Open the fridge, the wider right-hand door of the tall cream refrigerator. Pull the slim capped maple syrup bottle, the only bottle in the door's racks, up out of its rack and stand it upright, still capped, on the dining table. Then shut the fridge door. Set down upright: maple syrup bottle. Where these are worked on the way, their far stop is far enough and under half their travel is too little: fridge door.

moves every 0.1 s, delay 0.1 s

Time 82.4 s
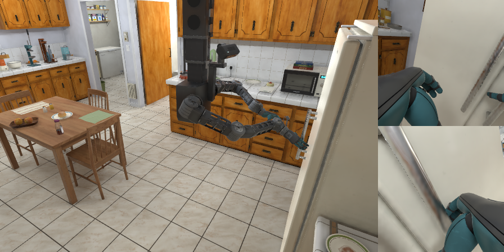C527 R694699571584554501501500400056t515511624i521581625m504583625r488583622e572669557 L664695625524564427405500469079t515500625i521407626m504407626r487406622e605652739

R485494498i504520499e494503476
R472493497i503519498
R461494499i501509498
R455493502i497494500
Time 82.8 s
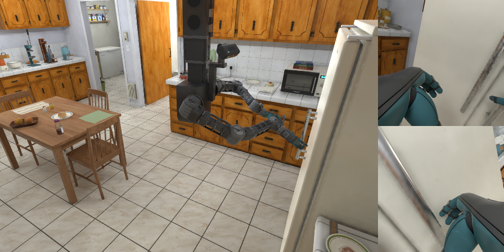C527 R686697570585553501502500400077t515503624i525601624m504590625r488591622e570670549 L664694625524564427405500469079t515500625i521407626m504407626r487406622e605652739

R454491502i497490501
R456491501i497491501e481509472
R459492501e483506476
R465493501e486505481
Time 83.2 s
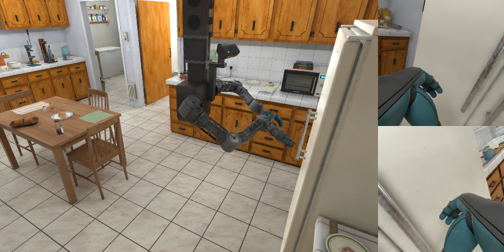C527 R667693571585553502502500400074t515503624i521592625m504591625r488591622e562676536 L664695625524564427405500469079t515500625i521407626m504407626r487406622e605652739

R472495501
R481497501
R491498500
hold
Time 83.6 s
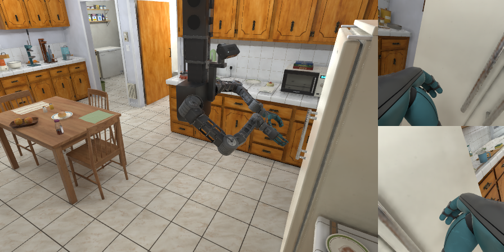C527 R657691572584554502502500400073t515503624i521591625m504591625r488591622e557678530 L664695625524564427405500469079t515500625i521407626m504407626r487406622e605652739

hold
hold
hold
hold
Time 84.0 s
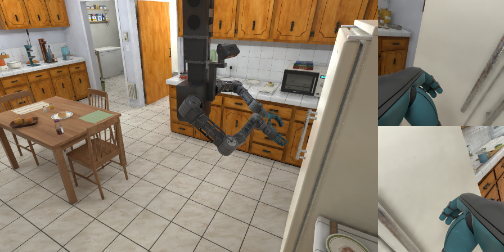C527 R657691572584554502502500400073t515503624i521591625m504591625r488591622e557678530 L664695625524564427405500469079t515500625i521407626m504407626r487406622e605652739

hold
hold
hold
hold
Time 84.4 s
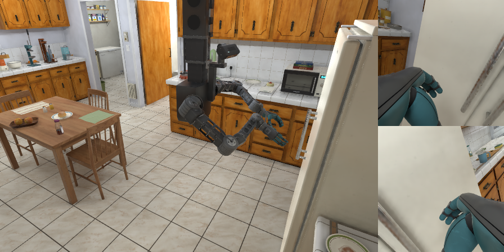C527 R657691572584554502502500400073t515503624i521591625m504591625r488591622e557678530 L664695625524564427405500469079t515500625i521407626m504407626r487406622e605652739

hold
hold
hold
hold
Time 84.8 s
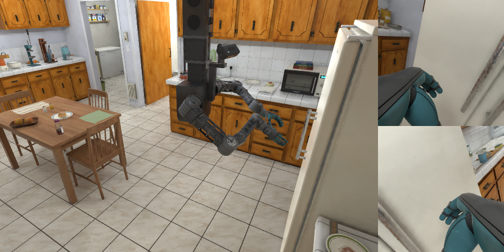C527 R657691572584554502502500400073t515503624i521591625m504591625r488591622e557678530 L664695625524564427405500469079t515500625i521407626m504407626r487406622e605652739

hold
hold
